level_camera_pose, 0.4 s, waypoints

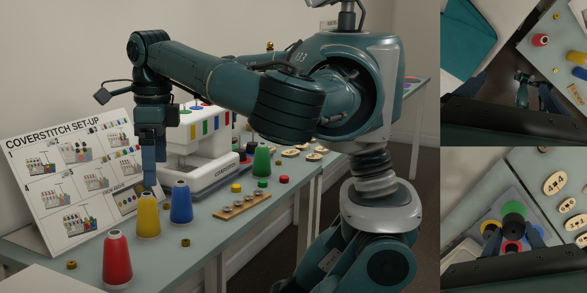R 27 465 1845, 0 100 1, 85 0 53, 47. L -116 302 855, 1 100 1, 4 -1 100, 110. Base. Camera 599, 0 30 96, 100 0 0
R507616711500600501585500553047 L471575464501600501504499600110 B500500500

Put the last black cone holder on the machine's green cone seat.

R507630711500600501585500553041
